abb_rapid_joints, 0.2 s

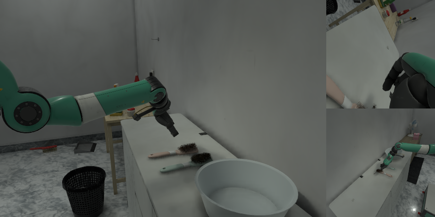R joints -17 28 68 30 -58 -88, 763 302 105, 52 -2 -85, 4 100 1, 27, tips 24 26 133, 25 91 135, 9 54 93. Camera 466 -586 477, 27 92 -28, 96 -29 -3
MoveAbsJ [-17.4,28.2,67.5,30.4,-58.0,-88.1], vmax, fine, tool0;
g_MoveTo 26.6;
Set_thumb [23.8,25.6,133.4];
Set_index [24.8,90.8,135.1];
Set_middle [8.7,54.4,93.0];

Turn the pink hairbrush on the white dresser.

MoveAbsJ [-16.7,29.1,65.2,31.1,-57.3,-90.6], vmax, fine, tool0;
Set_thumb [23.8,25.2,133.6];
Set_index [24.7,91.3,135.4];
Set_middle [8.8,54.4,93.3];
